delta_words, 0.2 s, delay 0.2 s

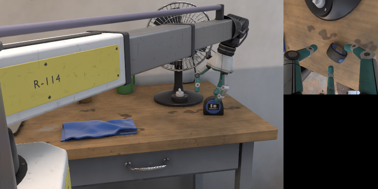R 237 342 1133, -30 95 5, 94 30 -14, 81, tips 0 -48 146, 42 24 147, -42 24 147. Camera 424, -1 29 96, 100 3 0

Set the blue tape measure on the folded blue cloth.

R down 30 tipaway 0 open 1t500500500i500500500m500500500
